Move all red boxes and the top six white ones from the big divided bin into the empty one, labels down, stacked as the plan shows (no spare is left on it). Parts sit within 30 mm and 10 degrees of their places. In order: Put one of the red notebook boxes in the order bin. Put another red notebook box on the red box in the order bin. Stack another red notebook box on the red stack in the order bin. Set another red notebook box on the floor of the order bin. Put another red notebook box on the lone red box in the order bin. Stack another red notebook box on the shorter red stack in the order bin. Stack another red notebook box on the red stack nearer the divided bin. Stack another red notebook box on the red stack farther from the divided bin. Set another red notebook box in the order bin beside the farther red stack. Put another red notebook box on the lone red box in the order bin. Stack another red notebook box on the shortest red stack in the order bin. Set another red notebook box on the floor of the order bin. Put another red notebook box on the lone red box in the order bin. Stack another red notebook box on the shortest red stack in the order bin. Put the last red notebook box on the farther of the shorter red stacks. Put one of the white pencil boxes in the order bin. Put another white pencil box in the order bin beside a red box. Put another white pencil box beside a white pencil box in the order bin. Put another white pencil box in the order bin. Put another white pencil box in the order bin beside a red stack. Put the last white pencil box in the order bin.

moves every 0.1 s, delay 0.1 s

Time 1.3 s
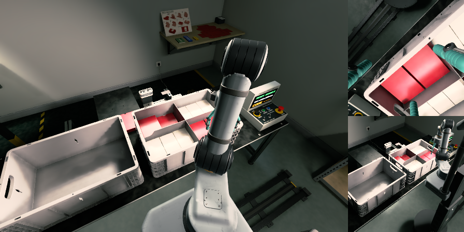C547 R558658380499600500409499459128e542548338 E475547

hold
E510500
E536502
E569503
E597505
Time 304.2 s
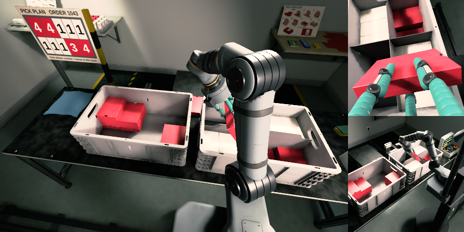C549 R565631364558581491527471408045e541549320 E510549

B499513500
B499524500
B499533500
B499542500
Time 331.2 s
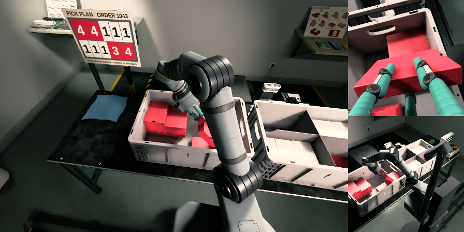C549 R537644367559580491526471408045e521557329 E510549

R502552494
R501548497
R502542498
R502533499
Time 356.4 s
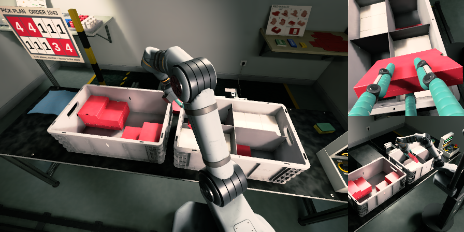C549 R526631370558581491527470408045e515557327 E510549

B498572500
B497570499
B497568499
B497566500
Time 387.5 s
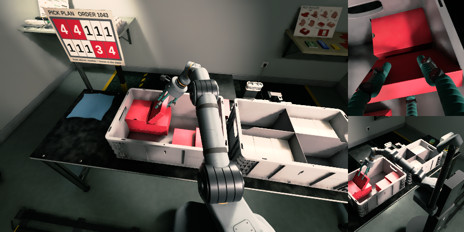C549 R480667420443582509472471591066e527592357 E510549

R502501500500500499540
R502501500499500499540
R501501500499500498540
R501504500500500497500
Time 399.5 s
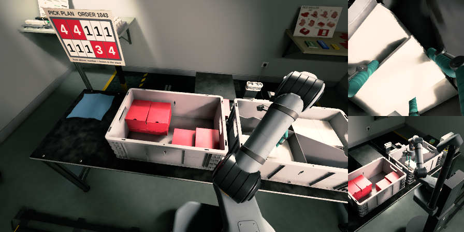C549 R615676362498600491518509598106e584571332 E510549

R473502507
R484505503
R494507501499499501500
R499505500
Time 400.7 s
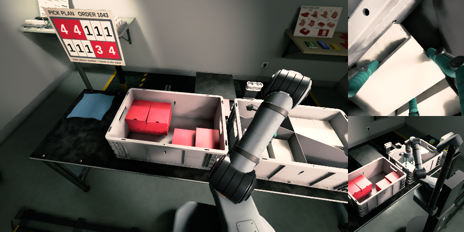C549 R606678365498600491517509598106e577571334 E510549

hold
hold
R500500500
R500489502499499500500
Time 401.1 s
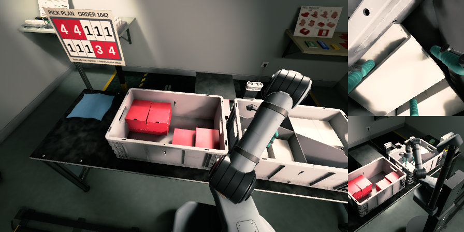C549 R606678365498600490517510598120e578571335 E510549

R500476504498496501500
R499477500496488505500
R498488492493479508500
R498496487492474510500
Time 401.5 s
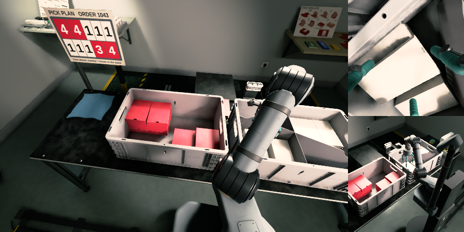C549 R606670365495599486504514599120e578569335 E510549

R498497487491474511500
R498496487491474511500
R498497487491474510500
R497497486491474510500
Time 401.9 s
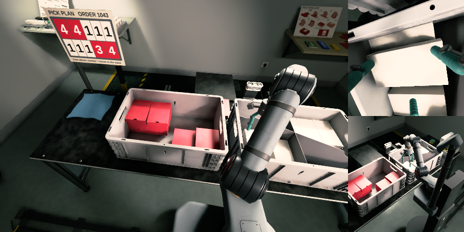C549 R605669359489595471463523590120e583571338 E510549

R497496487491475510500
R498496488492477509500
R499497489494480508500
R499503491495486506500
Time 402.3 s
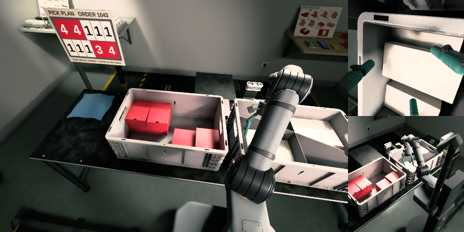C549 R604667354489589456430525567120e585574341 E510549

R499509493497493503500
R499514494499497501500
R499515494
R499515495500500500500
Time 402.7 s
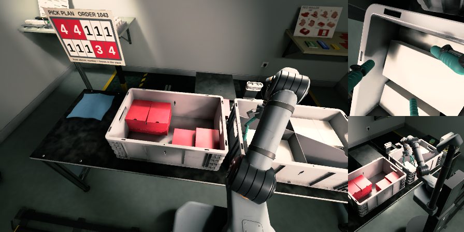C549 R604671350490587452422524558120e585576343 E510549

R499515496
R499510498
hold
R500500500
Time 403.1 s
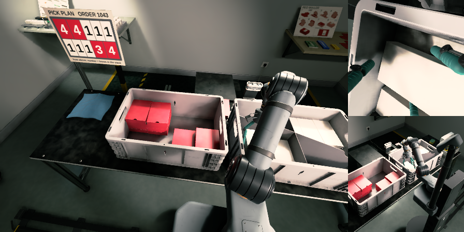C549 R603676349490587451422524558120e586579344 E510549

hold
R500500500500500500468
hold
hold
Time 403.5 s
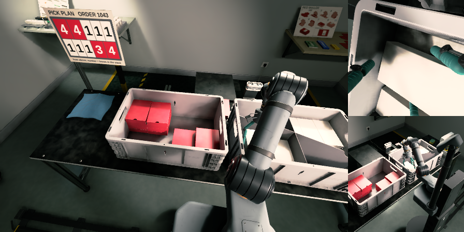C549 R603676349490587452422524558118e586578344 E510549

hold
R500500500
hold
hold
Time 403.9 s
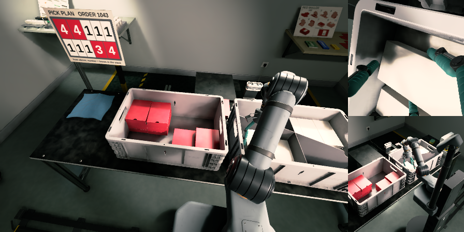C549 R603676349490587452422524558106e586578344 E510549

hold
hold
R500495500
R500488500
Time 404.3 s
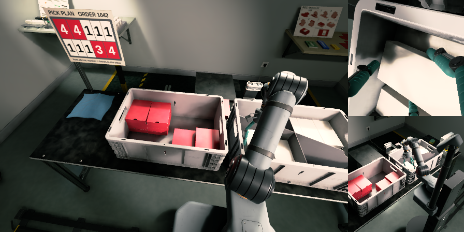C549 R603676349490587452422524558105e586578343 E510549

R501480500
R501472500
R502463500
R503456501
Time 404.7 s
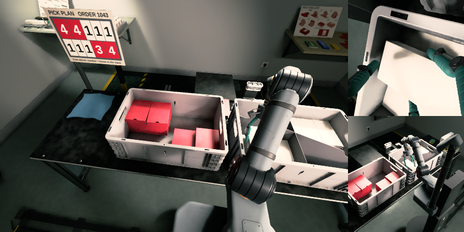C549 R604666349490587452422524558105e585574341 E510549

R503452501
R501452501
R489459503
R474469506499499500500
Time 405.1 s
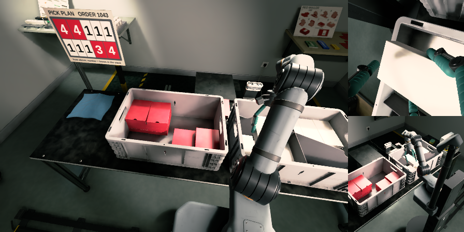C549 R604646350490587452422523558105e583567336 E510549

R463482509
R459494509499498500500
R464500508
R474500506
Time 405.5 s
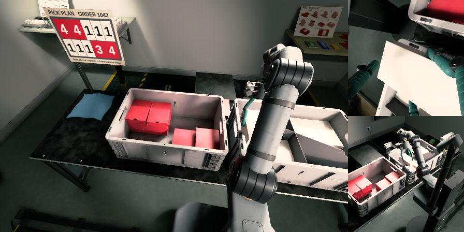C549 R589640353492587451421524556105e575563336 E510549

R486499503
R495499501
hold
hold
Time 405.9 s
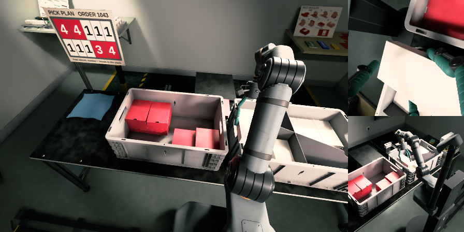C549 R583640354491587451421524556105e570562337 E510549

B500501500
B500506500
B499513500
B499522500
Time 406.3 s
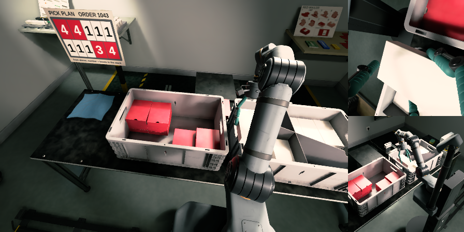C549 R583640354491587451421524556105e570562337 E510549

R498499500501499499500 B499530500
B499537500
B499544500
R499499500500500500500 B498550500
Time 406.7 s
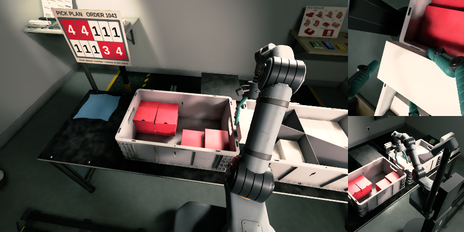C549 R584640354492587452421524556105e572562337 E510549

B497556500
B497560500
B498564501
B498567501
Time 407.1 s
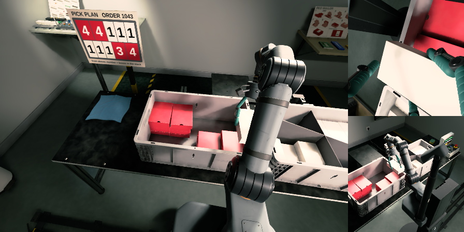C549 R584640354492587451421524556105e573562337 E510549

B497570500
B497571500
B498571500
B498571500
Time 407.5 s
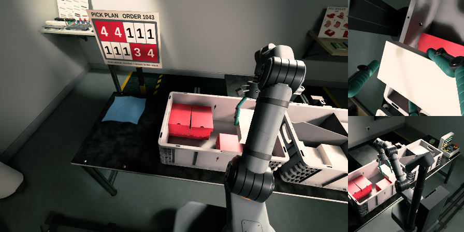C549 R584640354492587451421524556105e574562337 E510549

B497569500
B497567500
B498564500
R501499500 B498560500
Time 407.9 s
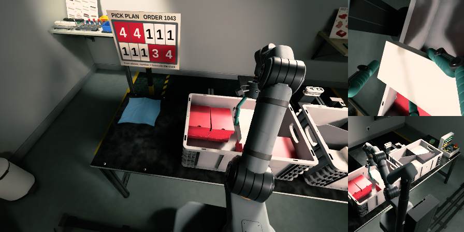C549 R584640354492587451421524556105e573562337 E510549

B498554501
B499549501
B499543500
B498536500
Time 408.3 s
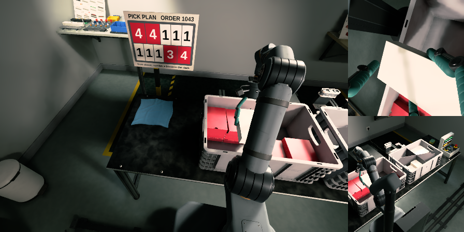C549 R584640354492587451421524556105e572562337 E510549

B499529500
B500521500
B499513500
hold
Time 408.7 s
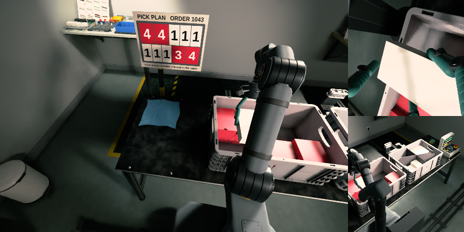C549 R584640354492587451421524556105e571562336 E510549

hold
hold
hold
hold
